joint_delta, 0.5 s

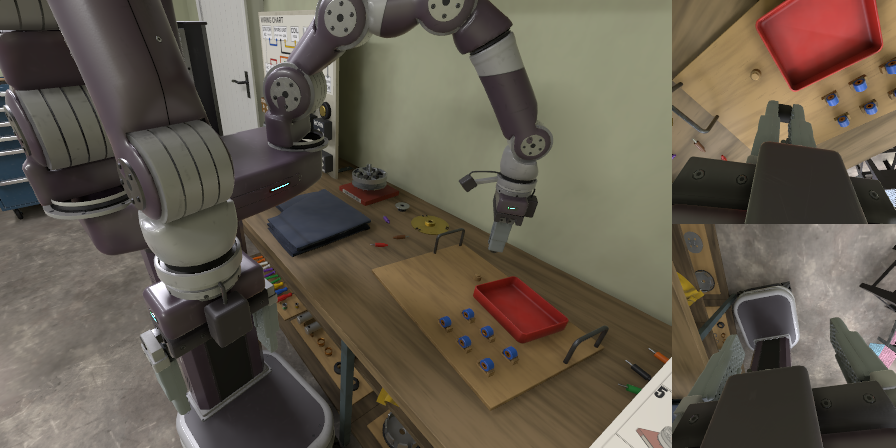R joints -3 14 26 114 0 25 3, 377 -170 236, 0 0 -100, 0 -100 0, 94. L joints 31 40 30 77 0 34 -5, 440 414 152, -1 0 -100, 43 -90 0, 14. Torso joints 796. Base. Camera 627 -252 555, -61 60 -51, 70 72 1

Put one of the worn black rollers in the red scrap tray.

R500500500500501500499500 L416639419342505597358487 B500500500
